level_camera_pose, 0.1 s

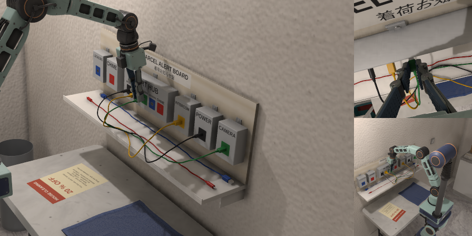R -91 705 1749, 18 98 12, 60 -2 -80, 15. Base. Camera 835, 3 41 91, 100 -7 0
R477676687518598512560498420015 B500500500

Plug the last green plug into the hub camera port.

R478676688519598512560498420000
